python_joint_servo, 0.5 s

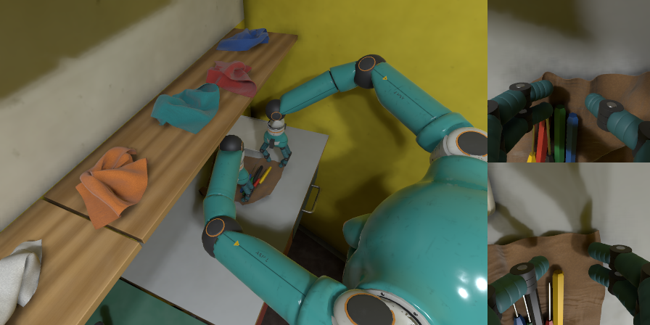R joints 111 52 -114 78 114 -59 -158, 566 -217 851, 0 1 -100, -96 -29 0, 36, tips 0 -27 146, 12 26 147, -12 26 147. L joints 91 21 -63 61 -106 89 73, 566 -6 851, 2 -3 -100, 96 29 1, 29, tips 0 24 146, 12 -22 146, -12 -22 147. Torso joints 452. Base. Camera 84 419 1659, 51 -49 -71, -74 -66 -7
right.servo_j([1.941, 0.915, -1.997, 1.364, 1.993, -1.036, -2.760])
right.gripper.move(0.036)
right.move_thumb(0.000, -0.027, 0.146)
right.move_index(0.012, 0.026, 0.147)
right.move_middle(-0.012, 0.026, 0.147)
left.servo_j([1.582, 0.375, -1.095, 1.060, -1.857, 1.557, 1.267])
left.gripper.move(0.029)
left.move_thumb(0.000, 0.024, 0.146)
left.move_index(0.012, -0.022, 0.146)
left.move_middle(-0.012, -0.022, 0.147)
torso.move(0.452)
base.move(0.000, 0.000, 0.000)

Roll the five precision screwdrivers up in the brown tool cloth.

right.servo_j([1.929, 0.909, -1.996, 1.357, 1.987, -1.029, -2.761])
left.servo_j([1.602, 0.363, -1.090, 1.141, -1.846, 1.596, 1.361])
left.move_thumb(0.000, 0.023, 0.146)
